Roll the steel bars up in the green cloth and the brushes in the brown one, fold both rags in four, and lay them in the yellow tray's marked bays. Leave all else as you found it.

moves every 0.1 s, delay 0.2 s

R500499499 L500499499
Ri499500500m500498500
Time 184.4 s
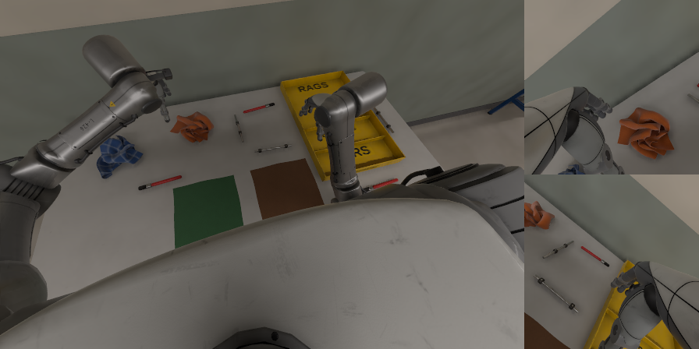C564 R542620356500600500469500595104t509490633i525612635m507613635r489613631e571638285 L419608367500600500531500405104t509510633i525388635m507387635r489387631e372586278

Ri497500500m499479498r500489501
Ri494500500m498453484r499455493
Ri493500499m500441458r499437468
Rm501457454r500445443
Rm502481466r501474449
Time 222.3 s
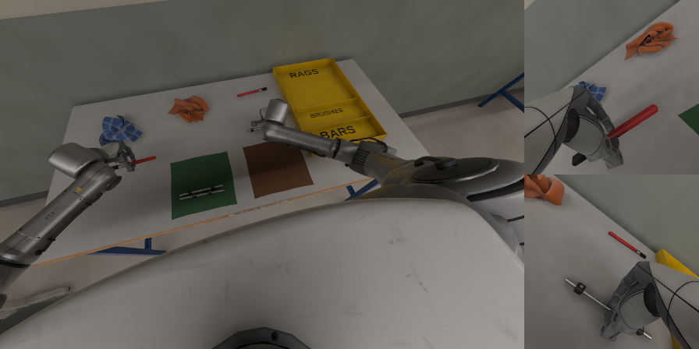C564 R503665391500600500479500598000t518541623i519562624m507547580r489543572e584616319 L373651334500600500532500405002t518462622i519436623m507452568r489454561e360598224

Rt500505498i501494498r500500497 Lt499495498
Rt500505498m500500497r500500497 Lt499495498
Rt500505498i501495498m500500497r500500497 Lt499495499
Rt500505499m500500497r500500497 Lt499495499
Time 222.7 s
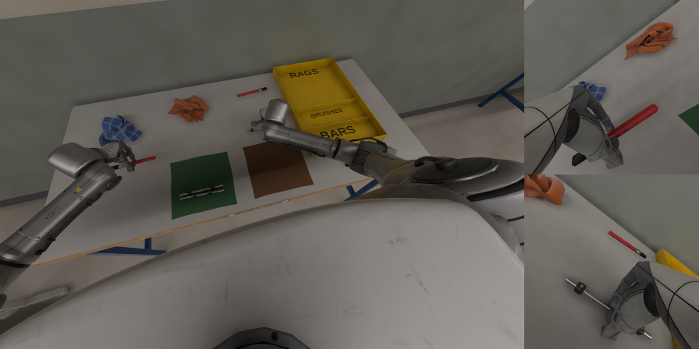C564 R503665391500600500479500598000t518542622i519562623m507547576r489543569e584616318 L373651334500600500532500405002t518461622i519436623m507452568r489454561e359598223

Rt500505499m500500497r500500497 Lt499495499
Rt500505498m500500497r500501497 Lt499495498
R500499499 Lt499495498
R500497500t500505498m500500497r500501497 Lt499495498
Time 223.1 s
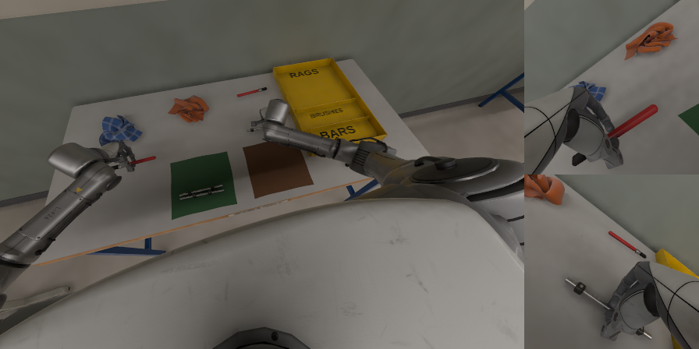C564 R503665391500600500479500598000t518542622i519562623m507547573r489544565e584616319 L373651334500600500532500405002t518462623i519436623m507452568r489454561e359598223

R501495500 Lt499495498
R501491500t500505498m500501497r500501498 Lt499495498
R501489499 Lt499495498
R501488499 Lt499495499
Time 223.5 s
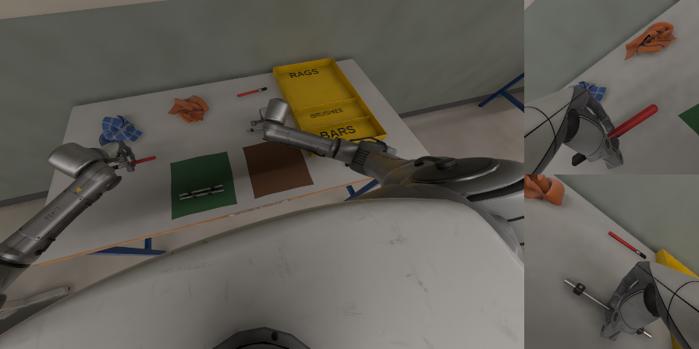C564 R503664391500600500479500598000t518542622i519562623m507547570r489545562e584616319 L373651334500600500532500405002t518462622i519436623m507452568r489454561e360598223

R501488499t500505498r500501499 Lt499495499
R500488500 Lt499495499
R501489500e501494506 Lt499495498
R501489499 Lt499495498
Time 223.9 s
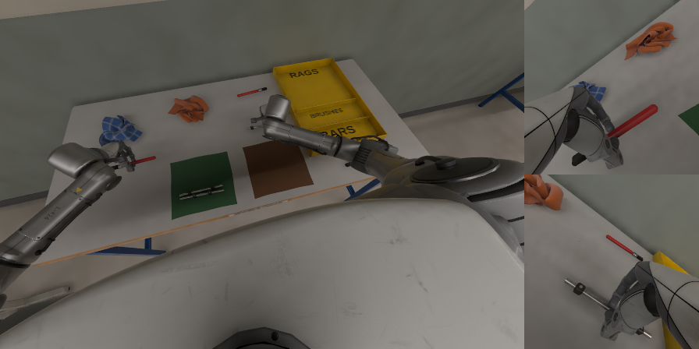C564 R503660391500600500479500598000t518542622i519562623m507548568r489546561e585615320 L373651334500600500532500405002t518462622i519436623m507452568r489454561e359598223

R501490499 Lt499495498
R501492499 Lt499495498
R501495500 Lt499495498
Lt499495498
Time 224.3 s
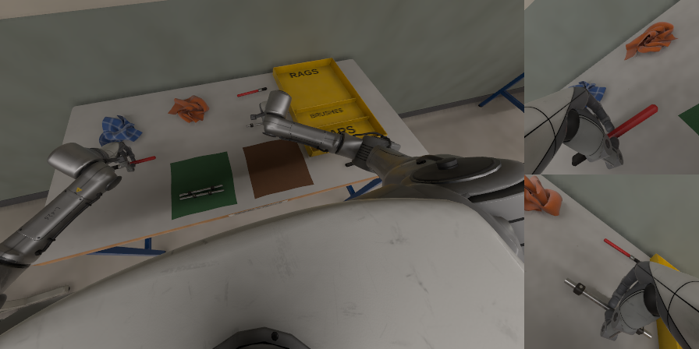C564 R503656391500600500479500598000t518542622i519562623m507548568r489546560e586613321 L373651334500600500532500405002t518462622i519436623m507452568r489454561e359598223

Lt499495499
Lt499495499
Lt499495499
Lt499495498
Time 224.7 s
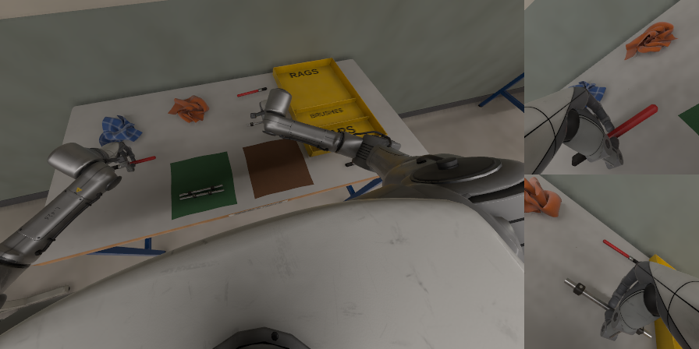C564 R503656391500600500479500598000t518542622i519562623m507548568r489546560e586613321 L373651334500600500532500405002t518462622i519436623m507452568r489454561e359598223

R500499498 Lt499495498
R497498494 Lt499495498
R493497489 Lt499495498
R486495481 Lt499495498
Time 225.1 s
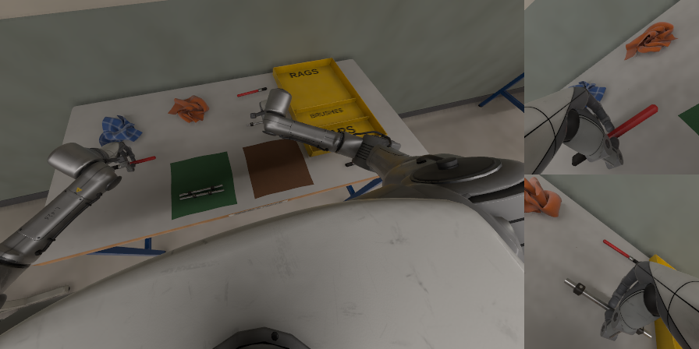C564 R503656391500600500479500598000t518542622i519562623m507548568r489546560e585613321 L373651334500600500532500405002t518462622i519436623m507452568r489454561e359598223

R481494474 Lt499495498
R478494470 Lt499495499
R477494468e484508498 Lt499495499
R476493467 Lt499495499
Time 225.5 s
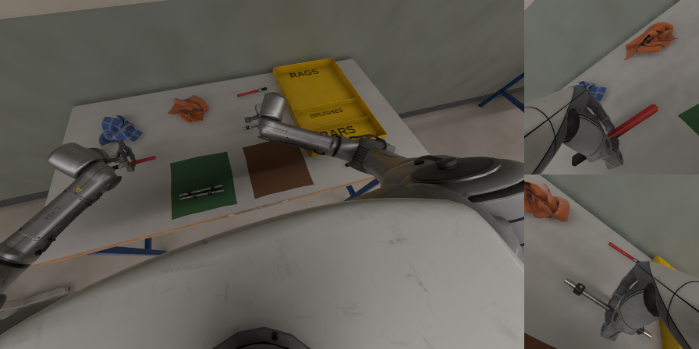C564 R497654382500600500479500598000t518542622i519562623m507548568r489546560e581617319 L373651334500600500532500405002t518462622i519436623m507452568r489454561e359598223

R476493468 Lt499495498
R475493467 Lt499495498
R475493467 Lt499495498
R476494467 Lt499495498
